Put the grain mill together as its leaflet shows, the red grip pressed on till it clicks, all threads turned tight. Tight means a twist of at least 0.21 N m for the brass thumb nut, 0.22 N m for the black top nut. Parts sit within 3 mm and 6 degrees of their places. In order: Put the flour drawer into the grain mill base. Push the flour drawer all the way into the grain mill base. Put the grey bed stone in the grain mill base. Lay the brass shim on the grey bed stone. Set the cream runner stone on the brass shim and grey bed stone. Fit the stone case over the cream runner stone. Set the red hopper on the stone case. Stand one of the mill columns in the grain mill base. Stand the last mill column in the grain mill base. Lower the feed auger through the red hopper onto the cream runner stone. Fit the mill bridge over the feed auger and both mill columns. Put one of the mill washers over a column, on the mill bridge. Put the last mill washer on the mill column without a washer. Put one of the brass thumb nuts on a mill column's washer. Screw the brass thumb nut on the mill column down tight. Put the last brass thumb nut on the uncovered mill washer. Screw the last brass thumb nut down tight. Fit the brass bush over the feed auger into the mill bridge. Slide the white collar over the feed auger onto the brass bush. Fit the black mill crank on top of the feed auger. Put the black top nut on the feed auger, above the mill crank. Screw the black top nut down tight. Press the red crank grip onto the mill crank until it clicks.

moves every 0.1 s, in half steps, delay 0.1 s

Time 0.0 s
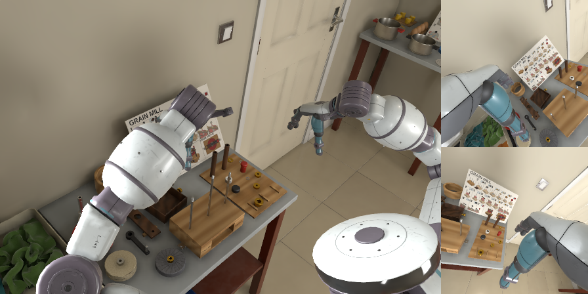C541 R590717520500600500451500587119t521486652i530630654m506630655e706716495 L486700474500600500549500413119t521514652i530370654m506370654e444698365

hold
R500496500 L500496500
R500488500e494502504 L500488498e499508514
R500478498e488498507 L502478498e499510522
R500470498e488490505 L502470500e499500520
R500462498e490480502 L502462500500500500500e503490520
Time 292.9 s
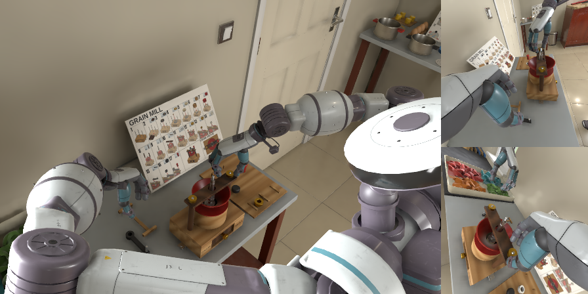C541 R530753510496600500400496502039t521527654i534586654m509587654e669691539 L460751464530595492473500404056t521480653i530403655m505404655e446655344

hold
Rt501504499m500499500
R506500498500500496500t500505499
R514500499500498494500t500512498i500496500m500495499
R512500499500476494500t501520495i499491498m500491497e502480502
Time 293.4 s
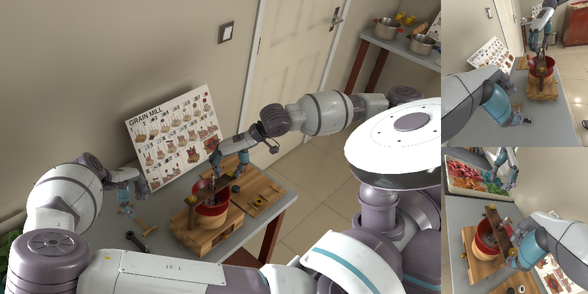C541 R530753510497600500400497502037t522529653i534586654m509586654e669691539 L460751465530595492473500404056t521480653i530403655m505404655e446655343

R506500502500450496500t502523493i499489497m500490496
R500498504500434500500t499493502i500503501m500504502
R496502502498430500500t498488503m500508503
R494502502498430500500t497485504i501507502m500509503
R496502502498426498500t499495501m500502500
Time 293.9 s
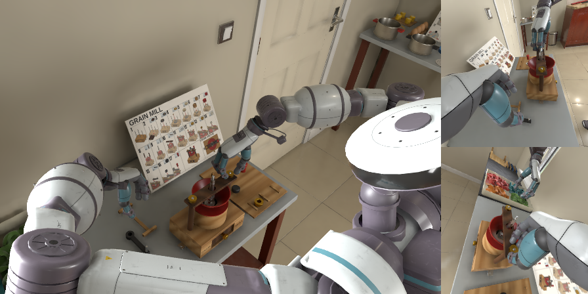C541 R533753510500600501408500461029t522534653i533583654m509583654e667689539 L460751464529595492473500404056t521480653i530403655m505404655e446655344

R498500502500418498500t500501500e437512513
R498502500498436500500
R498502500498470500500t500502499
hold
hold
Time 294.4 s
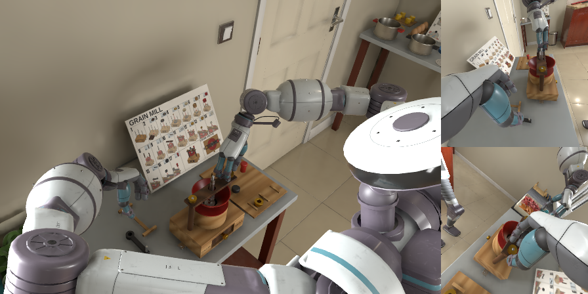C541 R532753511499600500442499418034t521530654i534585655m509586654e656692542 L459751465530595492473500404056t521480653i530403655m505404655e446655344

hold
hold
hold
hold
hold
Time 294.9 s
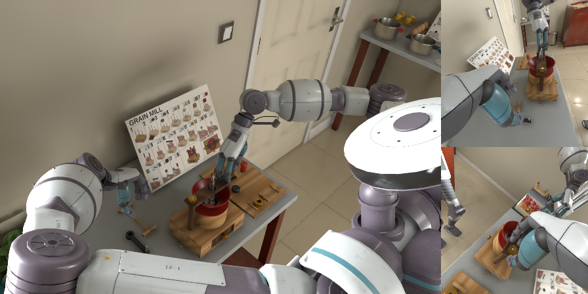C541 R532753511500600500442499419034t521531653i534585655m509586654e656692542 L460751464530595492473500404056t521480653i530403655m505404655e446655344

R502502504
R504502506
hold
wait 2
Rt500502500i500497500m500497500
Rt500506500i500493500m500494500
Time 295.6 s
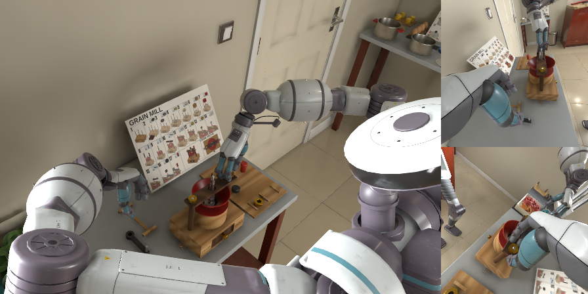C541 R533754511500600500442499419034t521531653i534585655m509586654e656692541 L460751464530595492473500404056t521480653i530403655m505404655e446655343

Rt500509500i500490500m500491500
Rt500510500i500489500m500490500
Rt500499500i500499500m500500499
Rt501504498i499498498m500499498
Rt501512496i498495497m500496497
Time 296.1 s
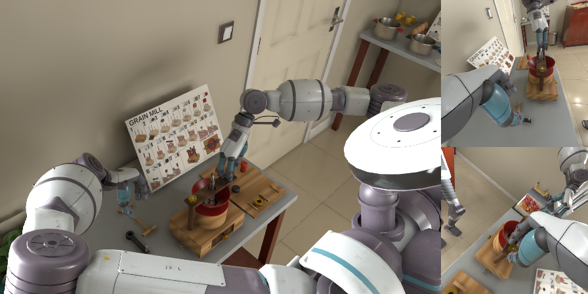C541 R532753511500600500442499419021t521537653i534578655m509578654e656692541 L460751464530595492473500404056t521480653i530403655m505404655e446655343

Rt502516495i498492497m500494497
R500500500500510500500t501513496
R500498500500536500500t501514496i498489497m500492498
R500498500502556500500
R502498500502566500500e550478492
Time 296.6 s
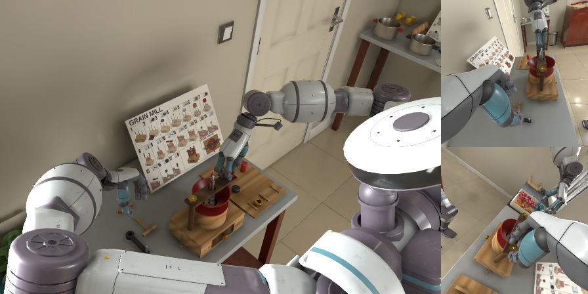C541 R533754511500600499429500429017t521540652i534578654m509577654e659691541 L460751465530595492473500404056t521480653i530403655m505404655e446655344

R502498500500568502500
R500500500500566502500
R500500500500566502500
R500498500500568502500
R500498500500568502500
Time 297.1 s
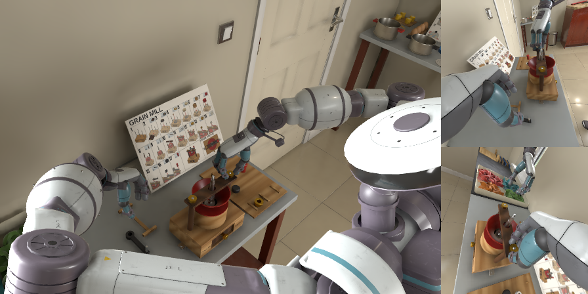C541 R533754511500600500402500482017t521540652i534577655m509577654e669688539 L460751464530595492473500404056t521480653i530403655m505404655e446655343

R500498500502566500500
R500500500502566500500e484508503
R500500500502568500500
R498498498500568500500
R498500498500568500500
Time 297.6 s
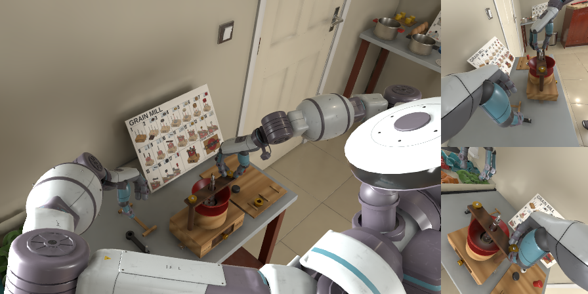C541 R533754510500600500409500542016t520540652i534577654m509577654e667690539 L460751464530595492473500404056t521480653i530403655m505404655e446655344

R498498500502568500500t505515495i499492497e439516513
R500498500502566500500
R500498500502560498500
R500500500500478500500
hold
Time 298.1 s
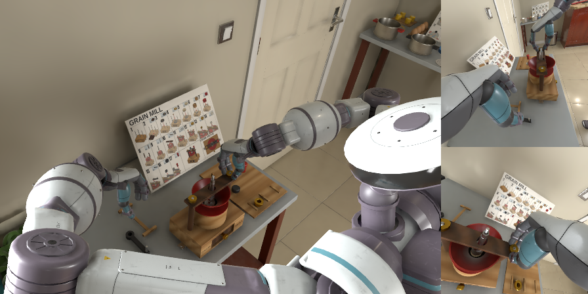C541 R532754510499600500443500582016t518539652i534575654m509577654e652696541 L459751464530595492473500404056t521480653i530403655m505404655e446655344

hold
hold
hold
R496500498500500498500t502519494i498489497m499493496
R496500500500502498500t503531489i497484495m499487494
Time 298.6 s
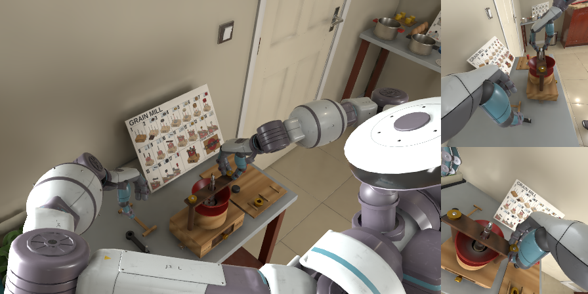C541 R533754510499600500428500569016t523539652i534576654m509576654e659695540 L460751464530595492473500404056t521480653i530403655m505404655e446655344

R496500500500512498500t504534486i497483494m499486493e478498505
R496500498500526500500t504535486i496482494m500485494
R496500500500532500500t505535485
R496500500500532500500
R498500500500534498500
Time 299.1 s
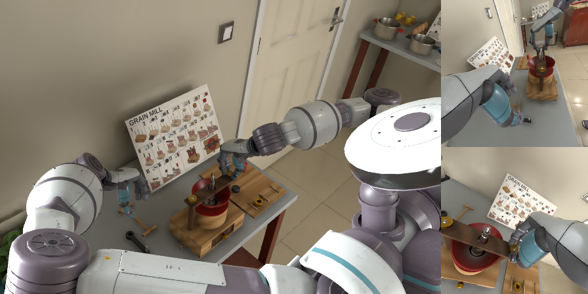C541 R532754510500600500442500581014t519540652i534574654m509576654e653696541 L460751464530595492473500404056t521480653i530403655m505404655e446655344

R498500500500534498500t509536485m499483492e454508504
R498502500500534498500
R498502500500532500500
R500500500500520500500t512536485m498482491
hold
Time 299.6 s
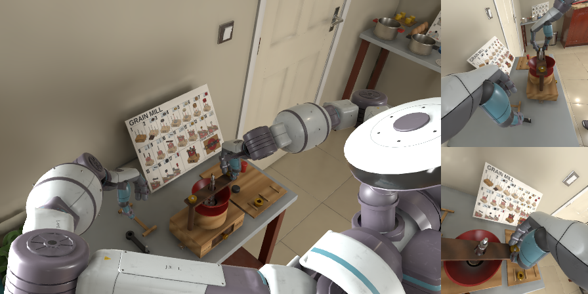C541 R532754510499600499467500594014t516540652i534573654m509577654e643699542 L460751464530595492473500404056t521480653i530403655m505404655e446655344

hold
Rt511527490i497488495m500486494
Rt504510498i499496499m500495499
Rt500499500i500501500m501500500
Rm500501500
Ri500501500
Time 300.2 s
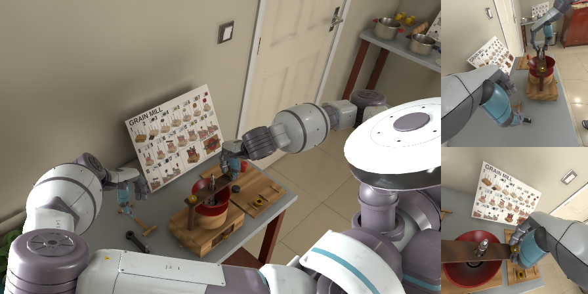C541 R532754510500600500468500595017t515538652i534574654m509578655e642699542 L460751464530595492473500404056t521480653i530403655m505404655e446655344

R500502500500502500500t501500500m500501500
Rt501498500i499503500m500503500
Rt503494500i500509499m500507499
Rt505492501i499511500m500508500
Rt504495501m500504500
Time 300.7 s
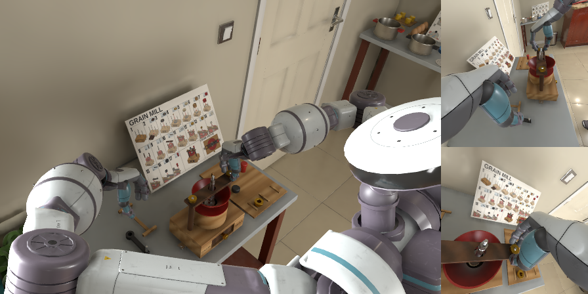C541 R532754510500600500469500595028t517534652i534581654m509584654e641700542 L460751464530595492473500404056t521480653i530403655m505404655e446655344

R500498500i500502501m500500501
R500496500t501500500i500499500m500498500
R500494500500494500500t501500500m500499500
R502496500500460500500e546478500
R502498502500422500500
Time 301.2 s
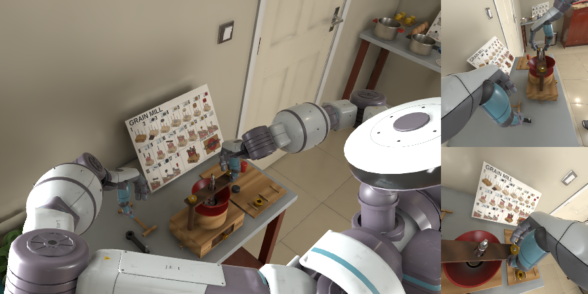C541 R532753510500600500464500593034t521531653i534585654m509585655e642699542 L460751464530595492473500404056t521480653i530403655m505404655e446655344

R504500502500402500500
R506500502498400500500e607466487
R502498504498408502500
R500498504498416504500
R498502502498434502500
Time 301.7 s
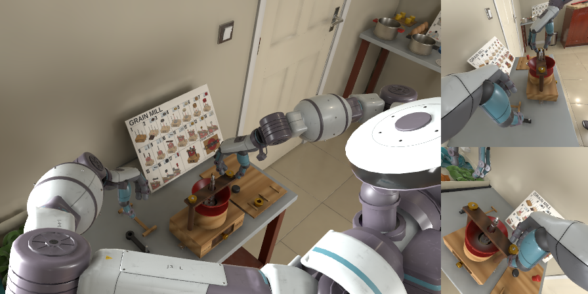C541 R533753510502600501407501537034t521530653i534585654m509585655e664691540 L460751465530595492473500404056t521480653i530403655m505404655e446655344

R498500502498466502500
R500502502
hold
R500500500498500500500
hold
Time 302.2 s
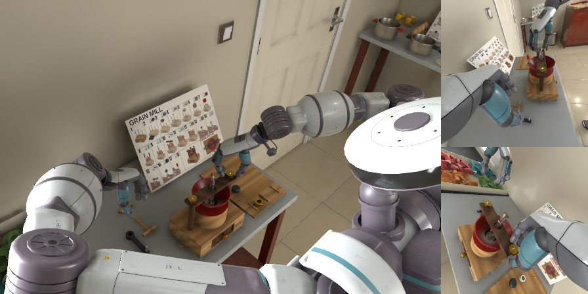C541 R532754511500600500401500515034t521530653i534585654m509585655e669690539 L460751464530595492473500404056t521480653i530403655m505404655e446655344

hold
R500502500t500502500i500498500m500497500
Rt500506500i500494500m500493500
Rt500509500i500491500m500490500
Rt500511500i500489500m500489500
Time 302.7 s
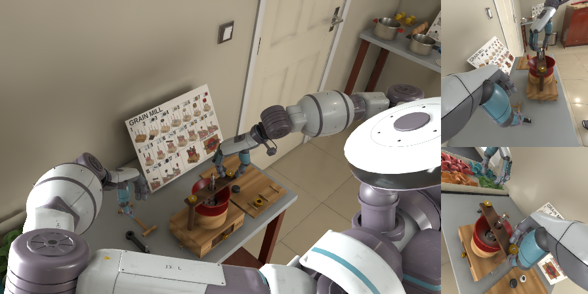C541 R532754511501600500401501515026t521534653i534581655m509580655e669690539 L460751464530595492473500404056t521480653i530403655m505404655e446655344

Rt500506500i500495500m500495500
Rt501501499i500499499m500499499
Rt501509497i499496498m500496497
Rt502516495i498493497m500493496
Rt502518494i498492497m500492496
Rt502518495i498491498m499491497
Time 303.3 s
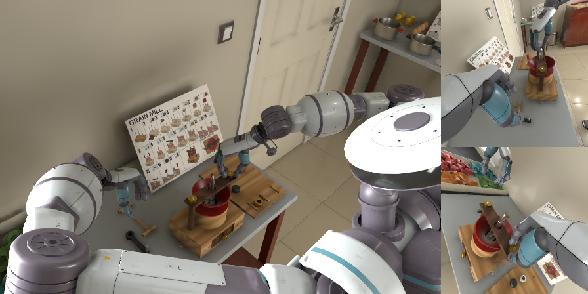C541 R532754511501600500401501515016t521539653i534576654m509575654e669690539 L460751465530595492473500404056t521480653i530403655m505404655e446655344

hold
Ri499491497
hold
Rt503526491i498487496m500488495
R500500500t504536485i497482494m499484492
R500500500500506500500t505537484i497482493m499483491
R498500500500518500500t505538484i496481492m499482491e494498502
R498500498500530500500i496481493
R498500498500534500500
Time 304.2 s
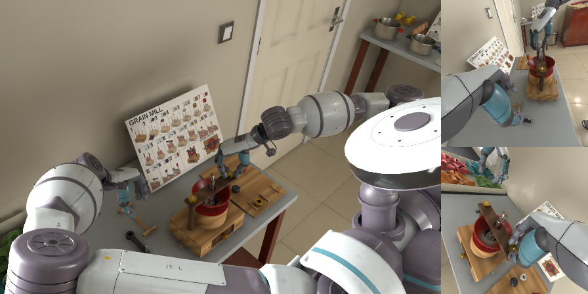C541 R532754511500600500402500521014t521539652i534575654m508573654e669690539 L460751464530595492473500404056t521480653i530403655m505404655e446655344

R498500500500534500500
R500500500502534500500
R500500500502534500500
R500500500500534500500t512538484
R500500502500530500500e472504505
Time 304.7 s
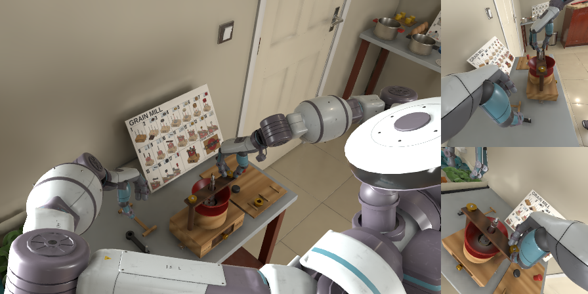C541 R532754510500600500413500549014t515540652i535573654m508575654e664692540 L460751464530595492473500404056t521480653i530403655m505404655e446655344

R500500502500522498500
R500500500500516498500
R500500500500514500500t515538484m499480490
R500500502500514500500
R500500502500512500500
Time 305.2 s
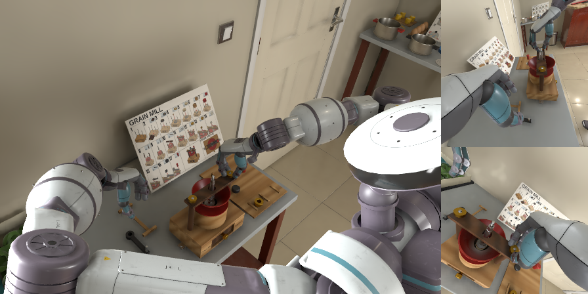C541 R532754510500600500423500564013t514540652i535572654m509575655e660693541 L460751464530595492473500404056t521480653i530403655m505404655e446655343

R500500500500512498500t517538484
R500500500500514498500
R500500500500500500500
Rt518538484m498479490
hold
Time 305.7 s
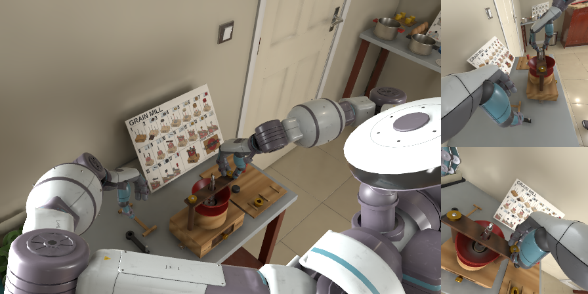C541 R532754510500600500427500569014t515540652i535572654m509575654e658694541 L460751464530595492473500404056t521480653i530403655m505404655e446655344

hold
Rt518538484i495483493
Rt517534487i496484494m501482492
Rt508516496i498493498m501492497
Rt499500500i501500500m499500500
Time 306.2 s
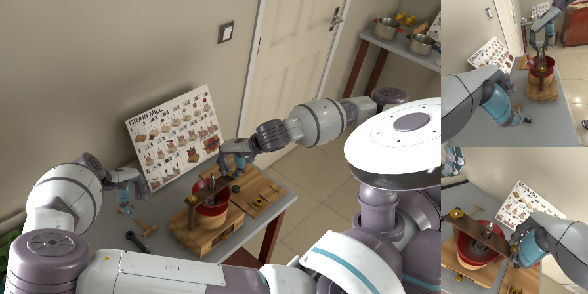C541 R532754510500600500426500567014t516539652i534573654m507575654e658694541 L460751464530595492473500404056t521480653i530403655m505404655e446655343

Rt499500500m499500500
Rt500500499i500500499m499500500
Rt501500499i500501499m500501499
Rt502499500i500502500m500502500
Rt503496500i500507500m500506499
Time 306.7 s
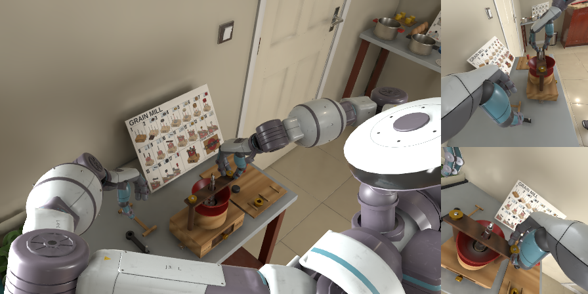C541 R532754510500600500427500568018t514537652i535574654m506577655e658694541 L460751464530595492473500404056t521480653i530403655m505404655e446655343

Rt505492501i499512501m501509500
Rt505490501i498514500m502511500
Rt503490501i499511500m502511500
Rt502494500i499506500m501506500
hold
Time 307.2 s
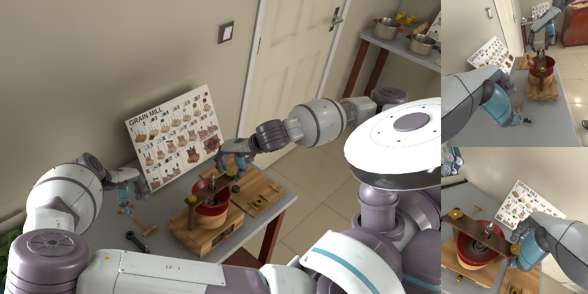C541 R532754510500600500427500568043t520526653i534590654m508590654e658694541 L460751464530595492473500404056t521480653i530403655m505404655e446655343

hold
Rm501500500
R504482502
R508458504
R533462514500506500500
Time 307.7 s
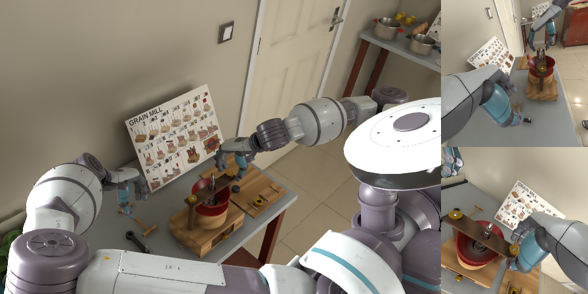C541 R533751510500600500427500568048t521524653i533592655m509592654e658694541 L460751465530595492473500404056t521480653i530403655m505404655e446655343

R563490527500512500500
R574532531500512500500e579494480
R563564527500510500500e565504479
R551584522500508500500e549516480
R543592520500508500500e543520482
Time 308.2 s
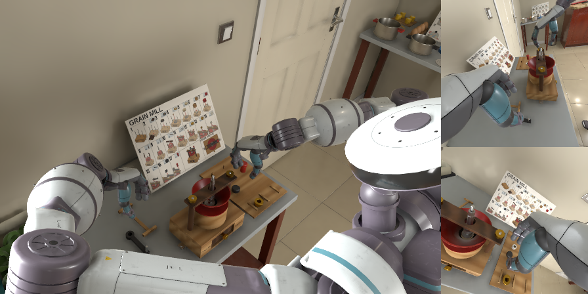C541 R547756517499600500433500574048t521524653i533592655m509592654e673691537 L460751464530595492473500404056t521480653i530403655m505404655e446655343

R543594518500508498500e539522484
R543590518500508500500e531520482
R545590520500508500500e531514484
R547592518500506500500
R545588518502506500500
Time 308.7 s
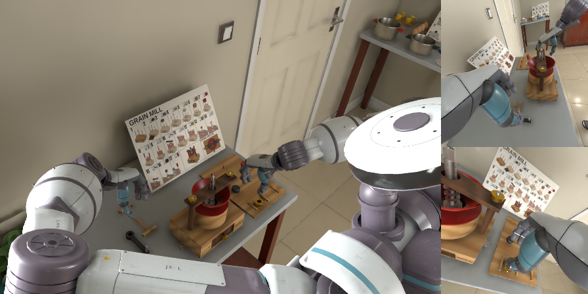C541 R558781522500600499438501579048t521524653i533592655m509592654e683696533 L460751464530595492473500404056t521480653i530403655m505404655e446655343

R541582518502506500500
R531564513500506500500
R518542507
R508520504
hold
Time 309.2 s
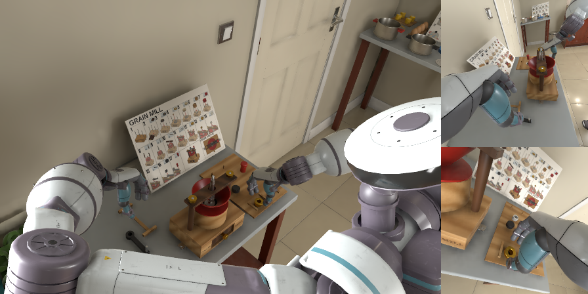C541 R566797526500600499442500581048t521524653i533592655m509592654e687701530 L460751464530595492473500404056t521480653i530403655m505404655e446655343

hold
R502514500
R504530502502500500500
R504534502
R500526502
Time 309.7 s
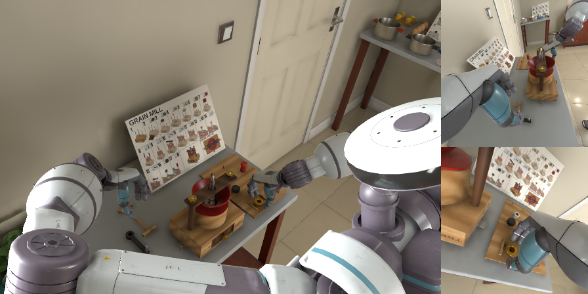C541 R567802526500600500442500581048t521524653i533592655m509592654e687702530 L460751464530595492473500404056t521480653i530403655m505404655e446655344

R500514500
hold
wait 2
Rt500501500i500499500m500498500
Rt500505500i500495500m500495500
Rt500508500i500492500m500492500
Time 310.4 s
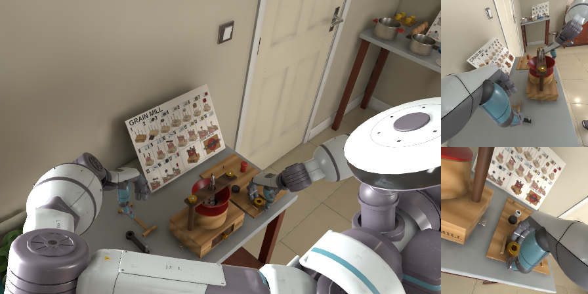C541 R567804526500600500442500581048t521524653i533592655m509592654e687704530 L460751464530595492473500404056t521480653i530403655m505404655e446655344

Rt500510500i500490500m500490500
Rt500508500i500495500m500495500
Rt500502500i500495500m500496500
Rt501511497i499493498m499495498
Rt503525492i498486496m499488495
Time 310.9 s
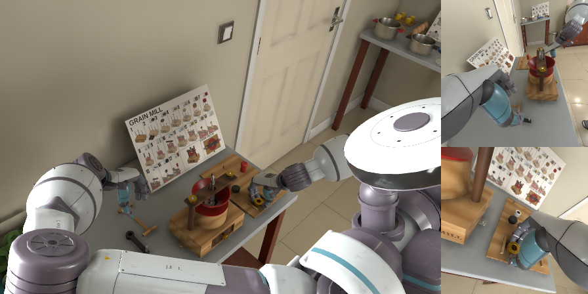C541 R567804526500600500442500581029t521533653i534583655m509582654e687704530 L460751464530595492473500404056t521480653i530403655m505404655e446655344

Rt505537486i497481494m499484493
Rt504532488m499487494
R500498500t503527491i498482494m500489496
R500488500t503523493i498483495m500491497
R498472500t503521494i498484496m500493498e504482504
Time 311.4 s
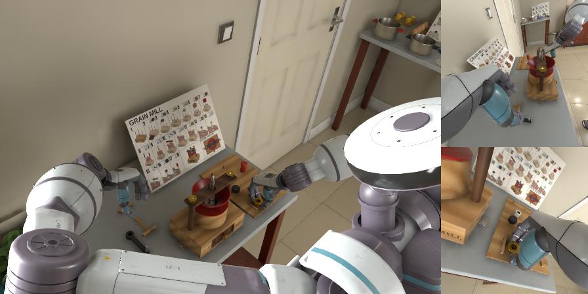C541 R567804526500600500442500581024t521536652i534583655m508577653e687704530 L460751464530595492473500404056t521480653i530403655m505404655e446655344

R496454498500498500500t503519495i498486496m500494498
R490438494500494500500t502517496i498487497m500495499
R479424487500490500500m500495498
R469412483500486500500t503518495i498487496m500494498
R461406478498482500500
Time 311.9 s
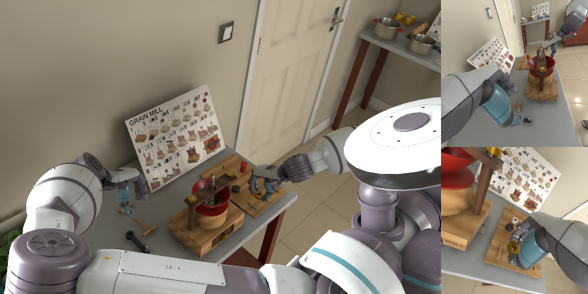C541 R565791525500600501439499579025t521535653i534582655m509578654e688698530 L460751464530595492473500404056t521480653i530403655m505404655e446655343

R457402474498478500500t502516496i498488497m500496499e484472511
R455402474500478498500t502515496i498489497e479468517
R455400474500478500500
R457400474500478500500
R455402474500478500500
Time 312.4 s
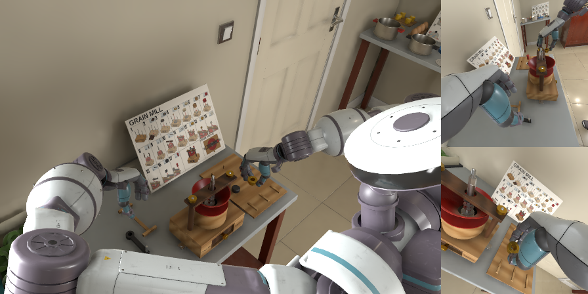C541 R554766518500600501425500566025t521535653i534583655m509578654e684692533 L460751464530595492473500404056t521480653i530403655m505404655e446655344

R449408470498476500500
R440416465498472500500e449476522
R432432461498468500500
R426446458500464500500
R422458456500462500500
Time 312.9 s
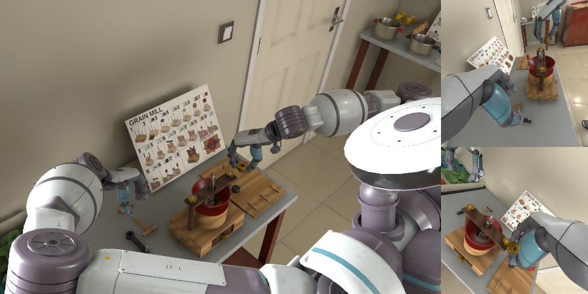C541 R540743509500600501411500546025t521535653i534583655m509578654e673686538 L460751465530595492473500404056t521480653i530403655m505404655e446655344

R424460456500464500500e423488522
R430468459498466502500
R440478465498470502500
R455500472500476500500
R467516482500484500500
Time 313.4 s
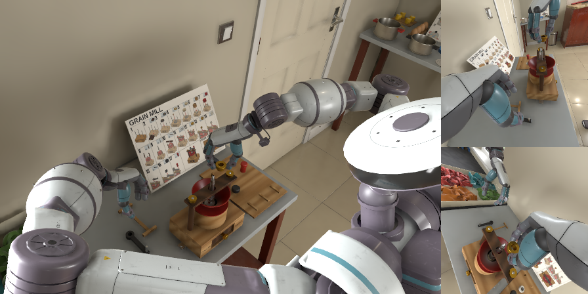C541 R521734498500600500401500516025t521535653i534583655m509578654e653684543 L460751464530595492473500404056t521480653i530403655m505404655e446655344

R482522491
R494516496498496502500
R500508498
R502502500
hold
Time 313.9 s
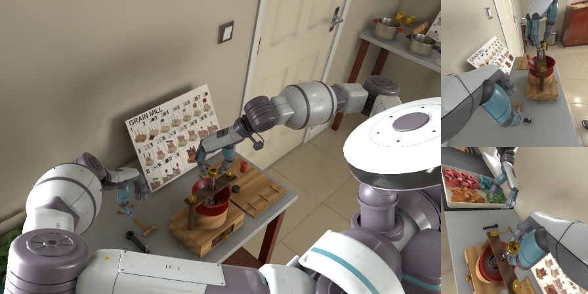C541 R517737495500600500400500507025t521535653i534583655m509578654e648687543 L460751465530595492473500404056t521480653i530403655m505404655e446655344

hold
R506498502
R510496504498500498500
hold
R504498500498500500500
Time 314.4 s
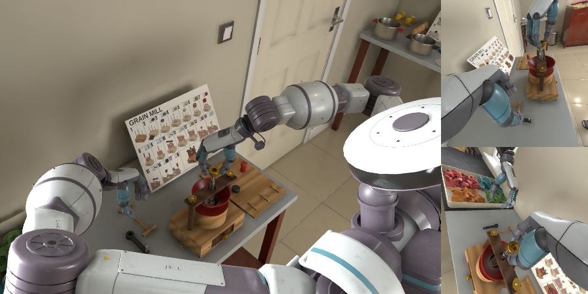C541 R518737495500600500400500507025t521535653i534583655m509578654e649687543 L460751464530595492473500404056t521480653i530403655m505404655e446655343

hold
hold
hold
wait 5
R498504502
R496508502
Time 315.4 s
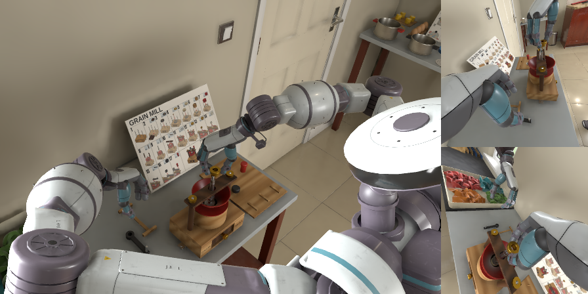C541 R518737495500600499400500507025t521535653i534583655m509578654e650686543 L460751464530595492473500404056t521480653i530403655m505404655e446655343

R496510502t503515496i498487496
R496510502498500500500
R498510502
R500510502t503517496
R500510500e500496500
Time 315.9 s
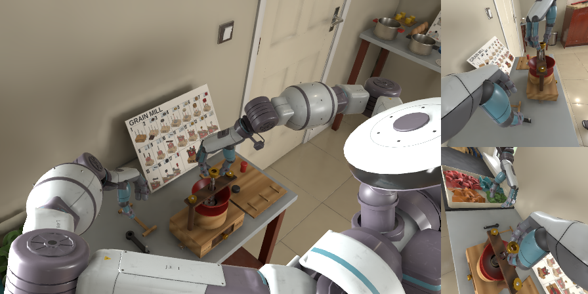C541 R518739496500600498400500507025t521534653i534582655m509578654e649688543 L460751464530595492473500404056t521480653i530403655m505404655e446655343

R500512500
R500510500
R500512500
R500510500
R500510500
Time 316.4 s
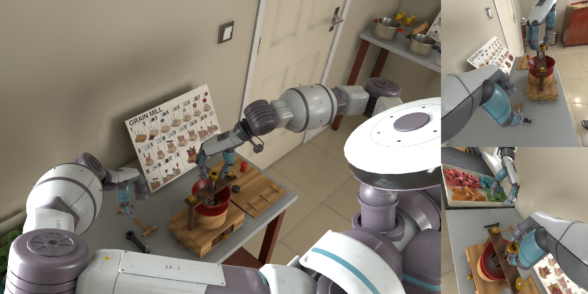C541 R518742496500600498400500507025t521534653i534582655m509578654e650688543 L460751464530595492473500404056t521480653i530403655m505404655e446655344

R500508500
R500508500
R500508500t503516496m500497499
R500510500
R500510500
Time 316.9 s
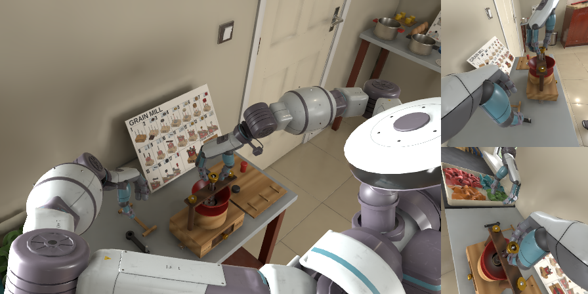C541 R518745496500600498400500507025t521534653i534582655m509578654e650689543 L460751464530595492473500404056t521480653i530403655m505404655e446655344

R500510500
R502510500
R502512500
R500512500
R500500500
